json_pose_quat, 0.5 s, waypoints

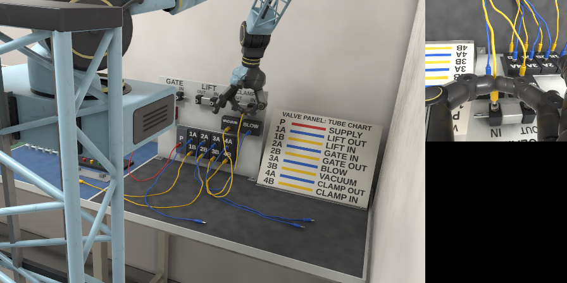R 840 -60 1138, 15 8 -98, 4 99 9, 0, tips 0 -13 159, 30 95 176, 0 6 162, -30 94 177. Camera -487 -442 1528, 88 33 -34, 37 -93 6
{"arm": {"position": [0.840, -0.060, 1.138], "rotation": [0.076, 0.025, 0.996, 0.044], "gripper": 0.000, "thumb": [0.000, -0.013, 0.159], "index": [0.030, 0.095, 0.176], "middle": [0.000, 0.006, 0.162], "ring": [-0.030, 0.094, 0.177]}}

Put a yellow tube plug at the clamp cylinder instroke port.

{"arm": {"position": [0.853, -0.060, 1.137], "rotation": [0.077, 0.026, 0.996, 0.044], "thumb": [0.000, 0.003, 0.148], "middle": [0.000, -0.020, 0.142]}}
